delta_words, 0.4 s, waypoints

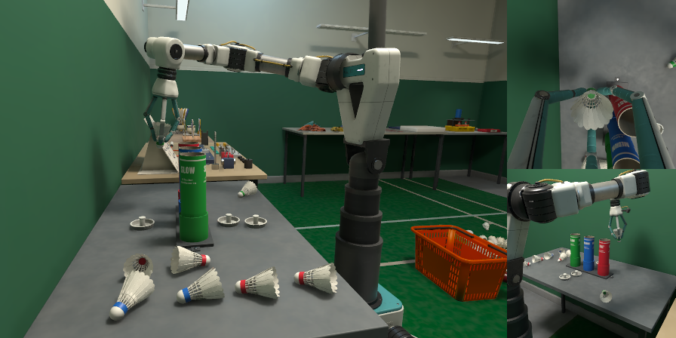R -315 127 1110, -15 98 9, 95 17 -25, 23, tips 0 -18 199, 15 9 198, -15 9 199. Base. Camera 374, 0 20 98, 100 -2 0

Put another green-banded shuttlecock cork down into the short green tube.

R right 56 up 55 near 91 tipnear 1 ccw 10 tipright 7 close 14t500503499i496497499m505497498 B500500500
